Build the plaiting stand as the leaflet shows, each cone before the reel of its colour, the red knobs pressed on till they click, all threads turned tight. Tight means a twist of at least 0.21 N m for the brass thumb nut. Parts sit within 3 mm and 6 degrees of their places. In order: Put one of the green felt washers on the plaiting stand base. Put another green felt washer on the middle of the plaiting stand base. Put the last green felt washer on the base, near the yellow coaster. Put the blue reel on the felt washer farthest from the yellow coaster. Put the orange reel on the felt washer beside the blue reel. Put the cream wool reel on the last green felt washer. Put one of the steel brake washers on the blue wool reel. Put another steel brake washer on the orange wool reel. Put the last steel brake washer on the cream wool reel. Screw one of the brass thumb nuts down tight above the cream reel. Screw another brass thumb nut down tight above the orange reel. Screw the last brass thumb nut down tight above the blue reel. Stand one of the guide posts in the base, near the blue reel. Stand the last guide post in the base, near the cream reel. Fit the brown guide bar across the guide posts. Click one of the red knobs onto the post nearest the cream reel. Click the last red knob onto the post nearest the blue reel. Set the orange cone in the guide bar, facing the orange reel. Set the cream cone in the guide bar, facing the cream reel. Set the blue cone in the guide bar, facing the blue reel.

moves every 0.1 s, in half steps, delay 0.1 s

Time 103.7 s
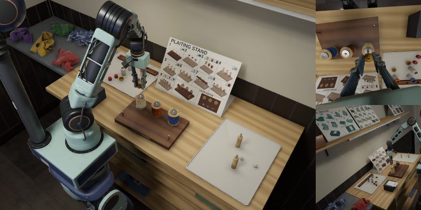C544 R479728519500600500409500542027e469606450

R502534499
R500544500
R500544500
R500534500
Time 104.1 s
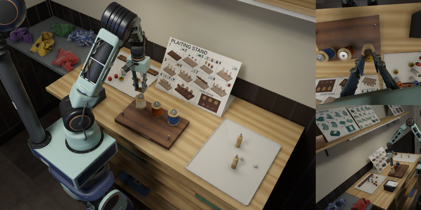C544 R479736519500600500409500542027e472608452

R500524500
R500518500
R500512500500506500500
R500506500500544500500
